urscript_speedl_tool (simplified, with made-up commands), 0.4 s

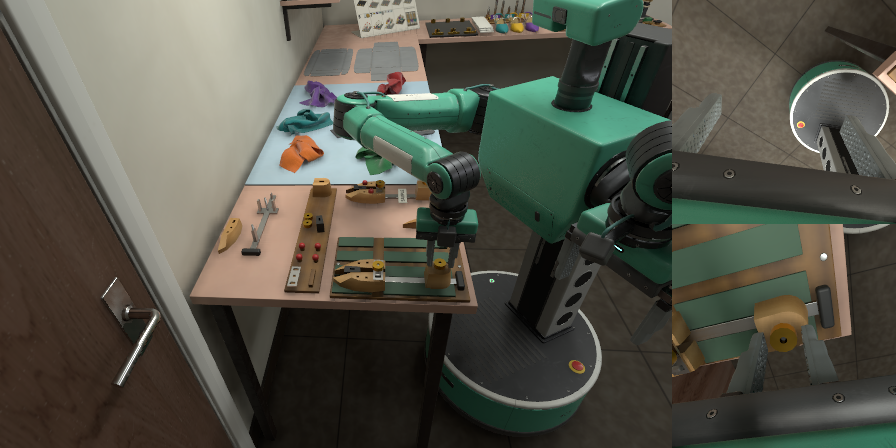R 179 592 593, 0 100 0, 99 0 -16, 32. L 324 434 345, 0 100 0, -37 0 93, 110. Base. Camera 1492, -4 63 78, 100 7 0

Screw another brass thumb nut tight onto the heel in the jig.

right: speedl(in_tool([-0.001, 0.001, 0.003, 0.00, 0.00, -0.20]), a=5)
right: rq_move(255)
left: speedl(in_tool([0.000, 0.000, 0.000, 0.00, 0.00, 0.00]), a=5)
left: rq_move(0)
set_base([0.000, 0.000, 0.000])
